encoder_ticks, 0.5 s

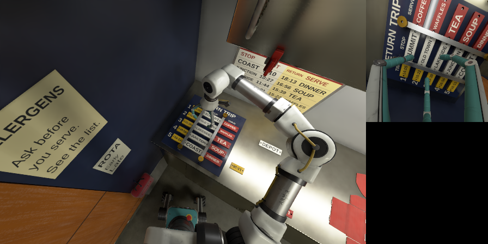R joints 134 27 -115 80 -61 87 81, 617 -76 89, 1 0 -100, -81 58 -1, 82, tips 0 -48 200, 41 23 200, -42 24 200. Torso joints 199. Base. Camera 219 1 817, 45 5 -89, 10 -99 0
3574,2361,741,2958,1352,3037,2969,82,0,-48,200,41,23,200,-42,24,200,199,0,0,2048

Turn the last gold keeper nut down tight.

3680,2447,791,3275,1402,3025,3126,120,0,-66,200,57,33,200,-58,34,200,199,0,0,2048
